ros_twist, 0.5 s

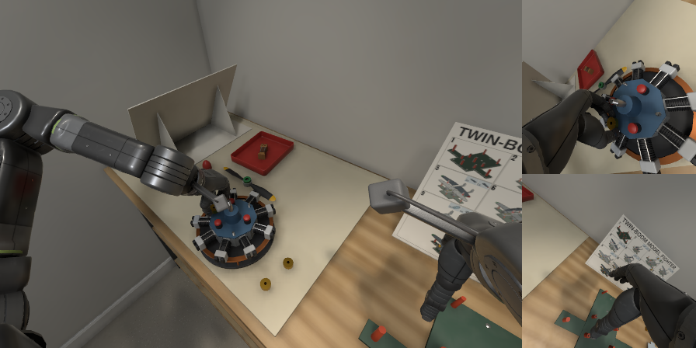R 527 -230 1075, 0 0 -100, 100 0 0, 96, tips 15 -12 123, 21 106 124, 4 106 125, -13 107 122, -28 104 102. L 461 209 939, -14 19 -97, -98 -18 10, 21, tips 16 -28 125, 24 -64 125, 6 -64 125, -9 -40 61, -21 -39 55. Base. Camera 282 -162 1398, 51 53 -68, 67 -74 -8

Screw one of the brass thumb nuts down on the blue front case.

right_twist: {linear: {x: 0.001, y: -0.003, z: -0.001}, angular: {x: 0.00, y: 0.00, z: 0.00}}
right_gripper: {position: 0.096}
right_thumb: {thumb_x: 0.000, thumb_y: 0.000, thumb_z: 0.000}
right_index: {index_x: 0.000, index_y: 0.000, index_z: 0.000}
right_middle: {middle_x: 0.000, middle_y: 0.000, middle_z: 0.000}
right_ring: {ring_x: 0.000, ring_y: 0.000, ring_z: 0.000}
right_little: {little_x: 0.000, little_y: 0.000, little_z: 0.000}
left_twist: {linear: {x: 0.002, y: 0.002, z: 0.000}, angular: {x: 0.00, y: 0.00, z: 2.03}}
left_gripper: {position: 0.017}
left_thumb: {thumb_x: -0.002, thumb_y: -0.007, thumb_z: 0.001}
left_index: {index_x: 0.000, index_y: 0.004, index_z: 0.000}
left_middle: {middle_x: 0.000, middle_y: 0.005, middle_z: 0.000}
left_ring: {ring_x: -0.002, ring_y: 0.000, ring_z: 0.010}
left_little: {little_x: -0.002, little_y: 0.000, little_z: 0.011}
cmd_vel: {linear: {x: 0.000, y: 0.000}, angular: {z: 0.000}}
